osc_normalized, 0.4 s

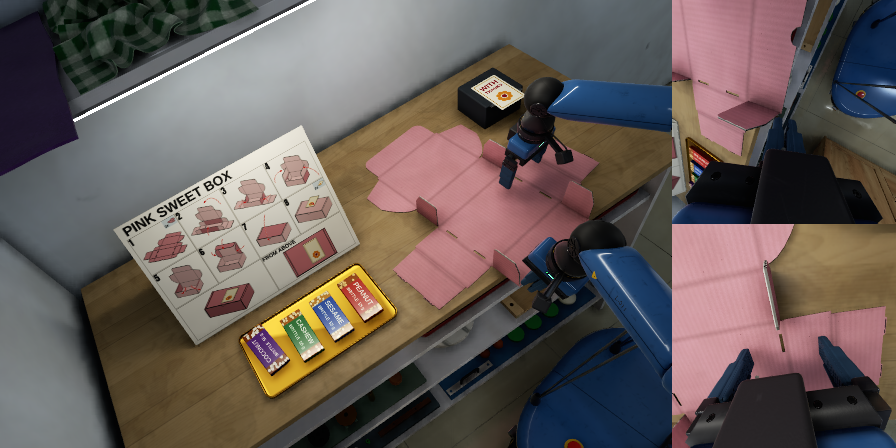R 489 -108 36, 13 -1 -99, -5 -100 0, 94. L 299 127 48, 37 -1 -93, -93 2 -37, 7. Base. Camera 82 612 927, 55 -30 -78, -66 -72 -19

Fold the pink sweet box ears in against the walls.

[0.000, 0.000, 0.000, 0.000, 0.000, 0.000, -0.99, 0.002, 0.000, 0.001, 0.009, -0.010, -0.034, 1.00, 0.000, 0.000, 0.000]
